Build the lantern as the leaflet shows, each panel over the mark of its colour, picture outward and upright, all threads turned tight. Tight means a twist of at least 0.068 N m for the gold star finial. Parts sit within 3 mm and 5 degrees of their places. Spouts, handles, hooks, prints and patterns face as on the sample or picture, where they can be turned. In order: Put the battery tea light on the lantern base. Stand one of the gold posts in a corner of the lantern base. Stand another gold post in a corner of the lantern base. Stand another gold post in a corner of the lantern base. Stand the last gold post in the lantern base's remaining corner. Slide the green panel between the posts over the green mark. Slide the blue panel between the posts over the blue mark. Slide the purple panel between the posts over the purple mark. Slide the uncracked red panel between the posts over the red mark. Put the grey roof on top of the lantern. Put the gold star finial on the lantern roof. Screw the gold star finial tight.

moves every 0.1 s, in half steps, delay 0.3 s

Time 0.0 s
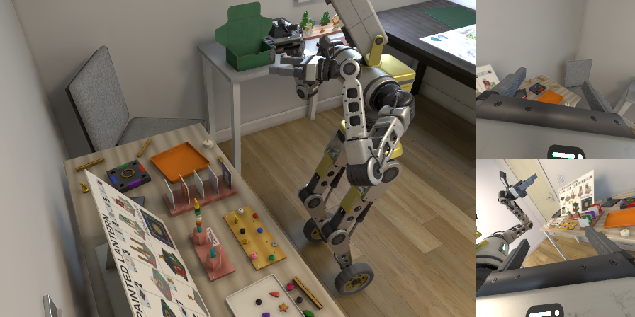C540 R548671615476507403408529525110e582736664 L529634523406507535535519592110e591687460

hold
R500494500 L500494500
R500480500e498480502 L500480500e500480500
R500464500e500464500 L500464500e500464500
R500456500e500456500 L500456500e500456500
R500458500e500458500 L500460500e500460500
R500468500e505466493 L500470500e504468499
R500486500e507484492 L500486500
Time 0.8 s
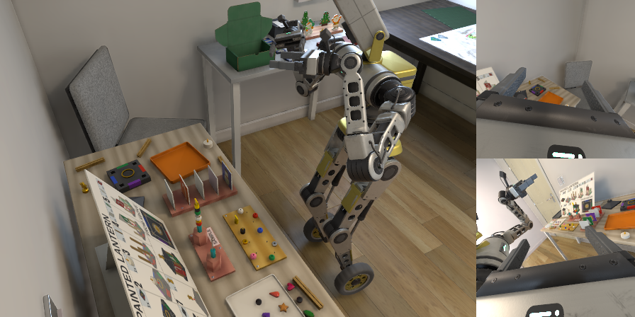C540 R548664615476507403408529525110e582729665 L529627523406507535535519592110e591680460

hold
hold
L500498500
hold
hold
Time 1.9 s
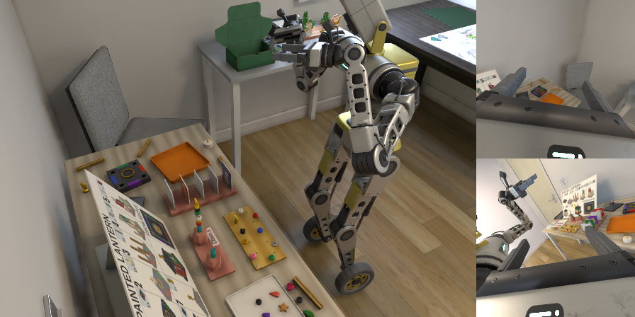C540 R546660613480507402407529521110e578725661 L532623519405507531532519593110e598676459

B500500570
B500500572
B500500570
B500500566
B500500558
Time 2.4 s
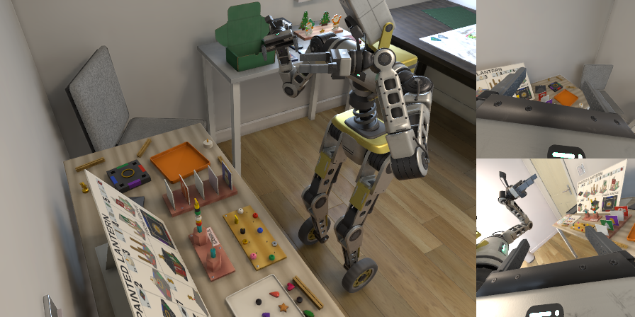C540 R540660592504507400404529498110e559725647 L549623498401507508509519598110e629676455

B500500548
B500500536
L498500500 B500500522
B501500508
R500500502 L496500503 B506500497
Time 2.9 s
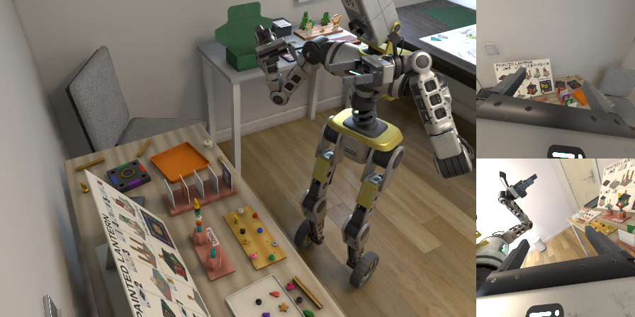C540 R539660573526507404407529477110e546725632 L568623483401507485487519597110e654676459

B516500489
B527500482
B537499477
R496500499 B546499472
B553498467
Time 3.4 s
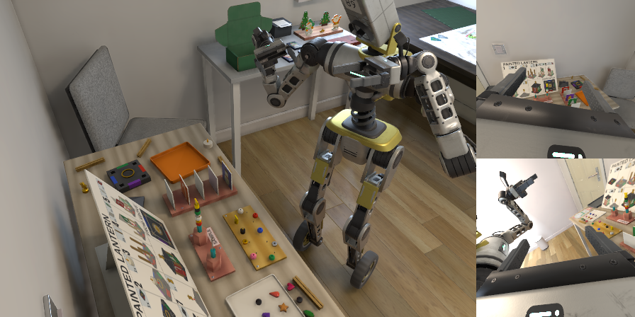C540 R537660570526507404407529477110e543725628 L566623480401507485486519597110e647676453

B559498464
L496500499 B563498461
B565498459
B566497459
L500500502 B565497460
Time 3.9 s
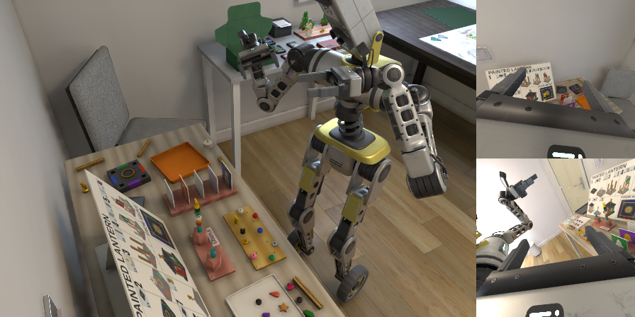C540 R516660561514507401405529488110e528725617 L534623468400507497498519598110e610676431

B562498462
B557498464
B550498468
R502500502 B542499473
B534500479
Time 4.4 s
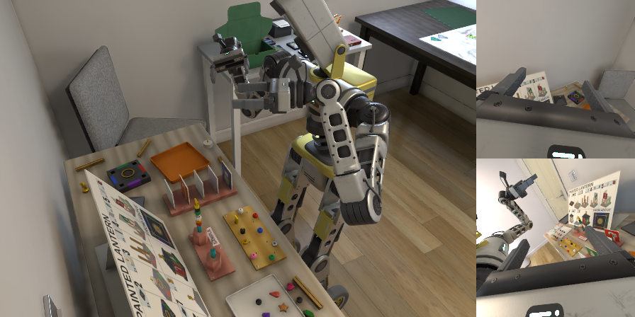C540 R489660553499507400404529503110e510725607 L492623458401507512513519597110e562676410

B524500485
R502500500 L504498499 B514500491
L504498501
hold
hold
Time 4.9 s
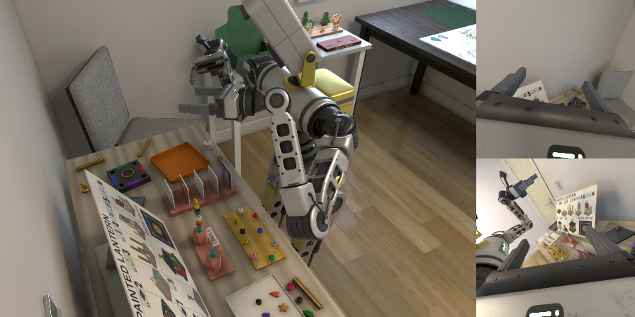C540 R474660550491507401405529511110e501725603 L469623456402507521522519596110e539676403

hold
hold
R498500511502498502460
R495504526505498503460
R489520543507496505460
